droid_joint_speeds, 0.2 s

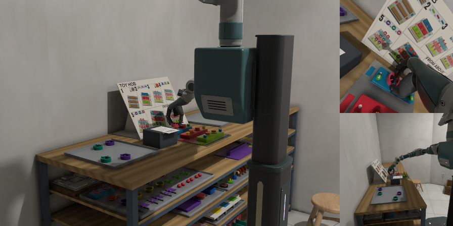R joints 61 74 -74 83 77 -41 11, 576 -443 64, -1 0 -100, 100 4 -1, 34, tips 15 22 124, 24 71 125, 6 70 125, -10 42 56, -22 42 51. Torso joints 686. Base. Camera -500 1061 484, 58 -79 -20, -80 -59 0

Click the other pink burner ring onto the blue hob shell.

[-0.01, -0.02, 0.00, -0.03, 0.00, 0.02, -0.01, 0.81, 0.000, 0.000, 0.000, 0.000, 0.000, 0.000, 0.000, 0.000, 0.000, 0.000, 0.000, 0.000, 0.000, 0.000, 0.000, 0.000, 0.000, 0.000, 0.00]
